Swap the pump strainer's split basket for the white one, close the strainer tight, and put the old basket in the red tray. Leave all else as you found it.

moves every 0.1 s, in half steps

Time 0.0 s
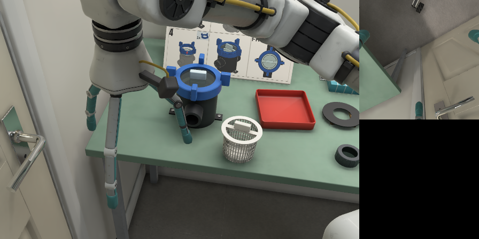C542 R484611357500600500406500466175t500404700i583548700m417548700e557577398

R500498498
R506500510500508500500e516492511
R513504533500522500500e533478522
R523508563502544500500e564452535
R532510592500566500500e588430540
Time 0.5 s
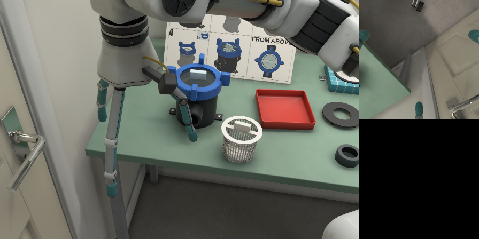C542 R486612364500600500402500481175t500404700i583548700m417548700e561574401

R535510604500578500500
R537510604500582500500
R535514606500586500500e585448524
R535514612500592500500e581448520
R539510616502600502500
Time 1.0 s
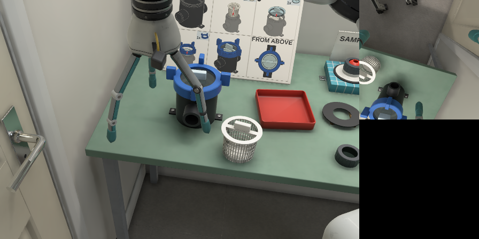C542 R494615387501600500410501544175t500404700i583548700m417548700e580562407

R541512618500606502500
R541514620500610500500
R539516620500612500500
R539516618502610500500e545498514
R539516620502610500500e542494510
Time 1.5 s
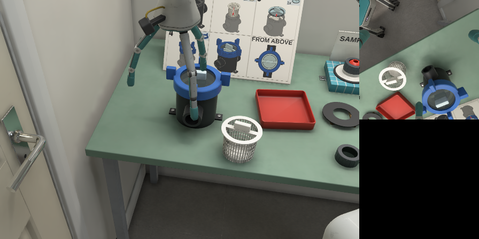C542 R503619414500600499471501596175t500404700i583548700m417548700e593560412

R539514620502608500500
R539512620502608500500
R539514616502604500500
R539514614502598500500
R537514612502592500500
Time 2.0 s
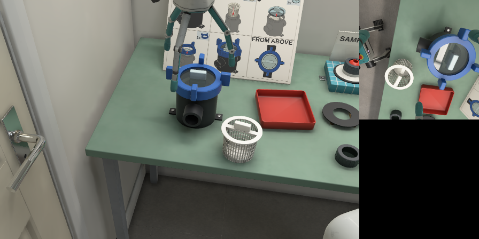C542 R511622440500600500546501589175t500404700i583548700m417548700e599561414

R537512612502588500500e498508504
R533512602502576498500
R528510581502558500500
R518506551502536500500
R509502526502518500500
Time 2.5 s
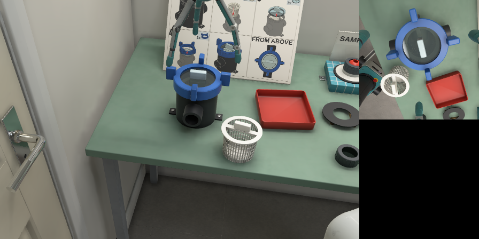C542 R517625458500600500581500558175t500404700i583548700m417548700e598562414

hold
hold
hold
R498498496
hold
R498496494
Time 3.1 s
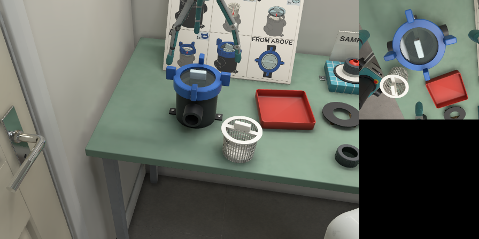C542 R517625459500600500582500557175t500404700i583548700m417548700e598563414

R496496492
hold
hold
hold
hold
R496522500t500504500i496498500m504498500
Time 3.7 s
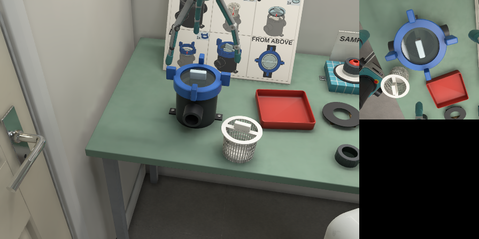C542 R517625458500600500582500557175t500404700i583548700m417548700e598562414

R492546502t500510500i491495500m509495500
R494570504t500512500i490494500m510494500
R496578502t500511500i491494500m509494500e499538514
R498580498t500506501i493496502m507496502e503534512
R500578496t500521502i473485503m527485503
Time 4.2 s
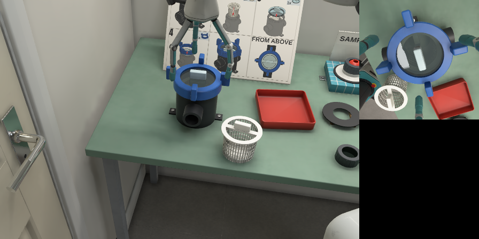C542 R516640459500600500582500557145t500420700i568539701m432539701e598569416

R500564498t500501500i499500500m501500500
R500550498t500516500i480489500m520489500
R500536496t500490498i515509497m487508497
Ri516509497m489506497
Rt500488499i519511498m488508498
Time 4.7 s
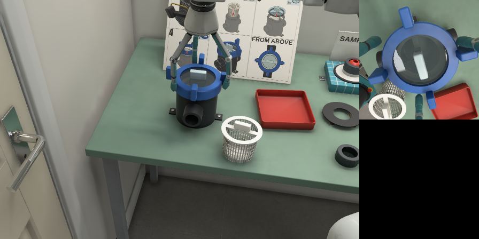C542 R516648459500600502582499557145t500422700i569540699m432539699e600572418

Rt500497499i511506498m496503499
R498492496i499500500m501500500
Rt500501500i495497501m502498500
Rt500505500i492496501m505497500
Rt500511500i490494501m509494500
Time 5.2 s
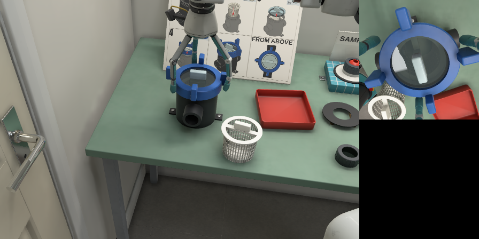C542 R516649459500600500582500557142t500424699i568539699m433539699e599573418

Rt500513500i488493500m512493500
Rt500513500i489493500m512493500
Rt500503501i498499501m503499501
Rt500520501i476486502m525486501
Rt500539498i452472496m548472495
Rt500553493i435462487m564463487
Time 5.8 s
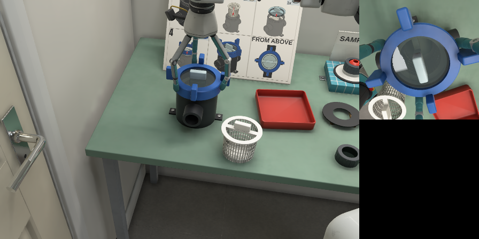C542 R516648459500600500582500557125t500433699i561536700m440535699e599573418

R500498498500492500500t500551493
R500498498500478500500i435462487m564463487
R502498500500454500500t500549494
R502496498500430500500
R500496498500406500500e498510502
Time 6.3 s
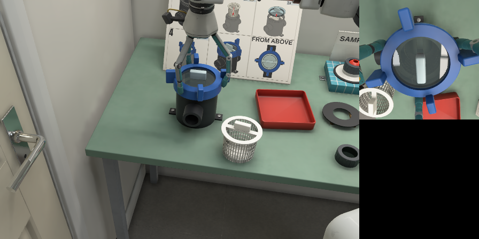C542 R516648459500600500562500578124t500434699i561536700m440534699e599574418

R500496500500388500500
R500496500500376500500m565464486
R500496500500372500500
R498494500500370500500i437461487m566466487e494518504
R498494500500370500500
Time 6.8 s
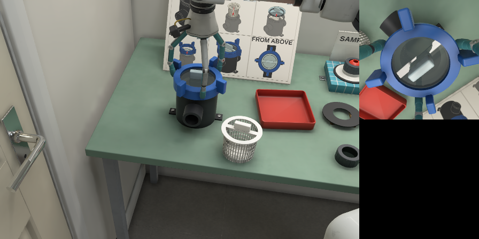C542 R517648459500600500477500597124t500434699i560536699m440534699e600577419

R496496500500370500500e492512502
R496496500500370500500
R494496498500368500500
R494496498500368500500e492512502
R494496496500368500500
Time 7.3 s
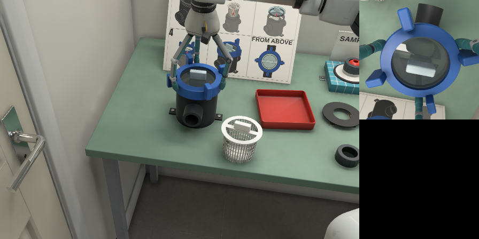C542 R517648460500600500407500537124t500434699i561536699m440534699e600580420

R494496496500370500500
R492496494500370500500i437461487m566467486e494510500
R492496494500368500500e492508500
R492496492500368500500e492508500
R494496492500368500500e494512502
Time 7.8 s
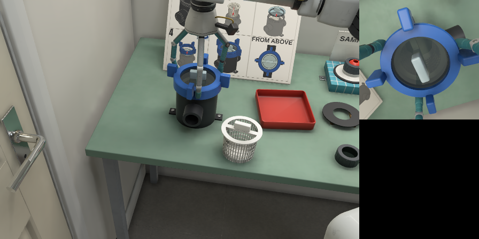C542 R517648460500600500416500445124t500434699i561536699m440534699e600581420

R494496490500368500500e494512502
R494496490502368500500e498512502
R496496490500368500500e500510500
R496496490500368500500e498508500
R498496490500368500500
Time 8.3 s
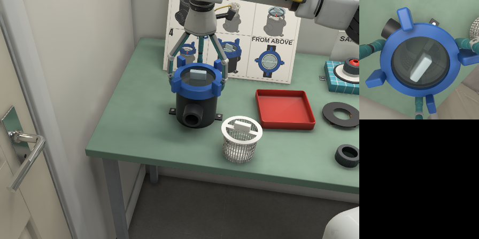C542 R516648460500600500497500400124t500433699i561535699m441534699e599583420

R498496490502368500500
R500496490502368500500
R500496492500370500500t500551494i436463488m566468487e500508500
R502496492500378500500e498508502
R502496492500392500500e500504500
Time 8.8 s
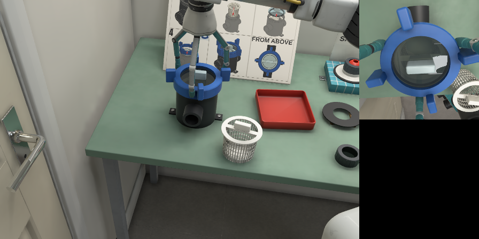C542 R516648460500600500579500438124t500434699i562535699m442535699e599584420

R502496494500420500500
R502496494500454500500i435465488m564467487
hold
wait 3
R504496496t500526499i466482499m534483498
R504494496t500499500i500500501m500500501
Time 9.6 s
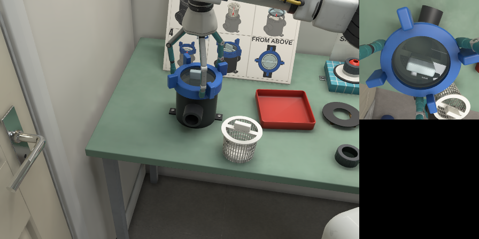C542 R516648459500600500592500462125t500434699i562535699m441535699e599585420

Ri501500500m499500500
R502492496t500499500i501501500m499501500
Rt500500501i501501500m499502500
R500488496t500499500i502502500m499502500
R500474496t500492500i507504500m494504500
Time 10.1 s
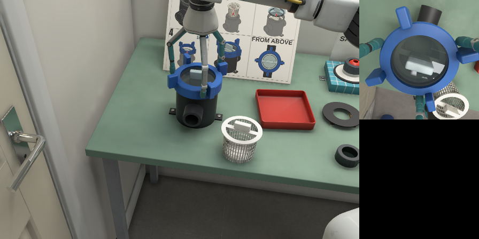C542 R516647459500600500593500462132t500429699i565537700m438537700e599585420

R500456498t500489500i507504500m493503500
R500440498i504503500
R498436496500506500500t500498501i499500500
R498452496500544500500t500502501e490474494
R498474496500586500500e492480496
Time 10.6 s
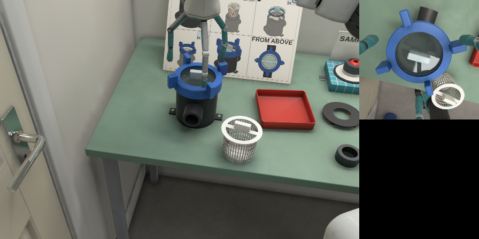C542 R516636459500600500590500456147t500419700i569540700m432540700e598579419

R500490498500618500500e496488498
R500496498500632500500e498492498
R498496498500634500500
R498496496500636500500
R498498496500634500500e498492498
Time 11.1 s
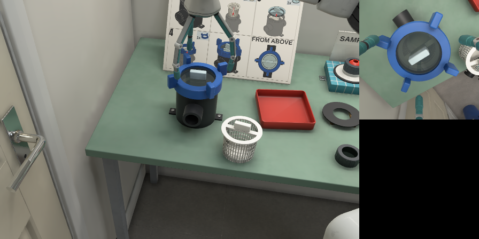C542 R516635459500600500518500402146t500420700i569540700m432540700e598577419

R500498496500636498500
R500498498500636498500
R498498498500636500500e494492498
R498498498500634500500
R500496496500634500500e498484496
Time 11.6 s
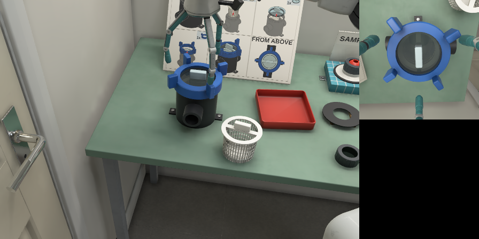C542 R516635459500600500427500432146t500420700i569540700m432540700e598575418

R500496496500634500500
R498498496500636500500
R498500496500636500500e496488496
R498498498500636500500
R500496498500634500500
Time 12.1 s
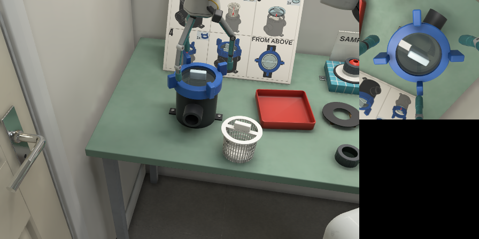C542 R516636459500600500403500525146t500420700i569540700m432540700e598571417

R500496496500634500500e496488496
R500498498500634500500
R498498498500636500500
R498498496500636500500e496486494
R500498496500636500500
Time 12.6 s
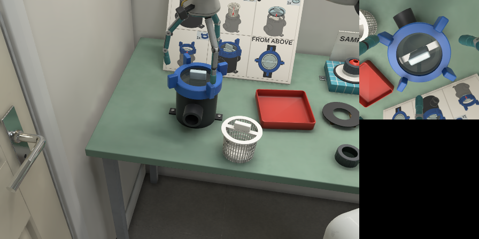C542 R516635459500600500469500595146t500420700i569540700m432540700e598568416

R500496496500634500500e494478492
R498498496500634500500
R498496498500634500500
R498498498500636500500e490484492
R500498498500636500500
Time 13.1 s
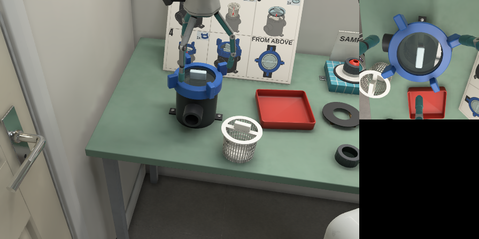C542 R516635459500600500563500577146t500420700i569540700m432540700e597564414

R500498496502630500500
R498500496502604500500
R500506496500572500500e490490496
R498528496500538500500
R498548498
